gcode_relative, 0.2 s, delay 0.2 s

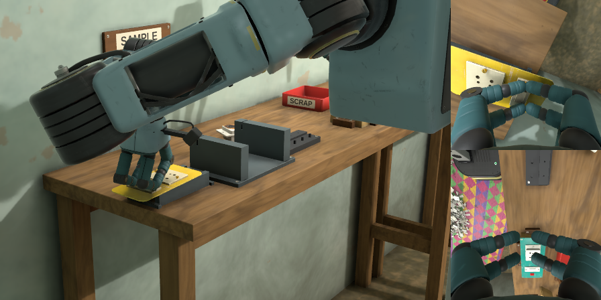R 394 -432 144, 0 0 -100, 100 0 0, 14, tips 19 -15 109, 19 15 109, -19 15 109, -19 -15 110. L 439 154 26, 12 -3 -99, -34 94 -7, 0, tips 19 6 109, 19 -7 109, -19 -8 109, -19 7 109. Base. Camera -313 898 434, 59 -75 -31, -79 -62 0

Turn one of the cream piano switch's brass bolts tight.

T1 G91 G1 X0.0 Y0.0 Z0.0 A0.0 B0.0 C0.0 S13.4
T2 M100 (thumb) 0.0 -1.0 -0.2
T2 M100 (index) 0.0 0.9 -0.2
T2 M100 (middle) 0.0 1.4 -0.1
T2 M100 (ring) 0.0 -1.2 -0.3
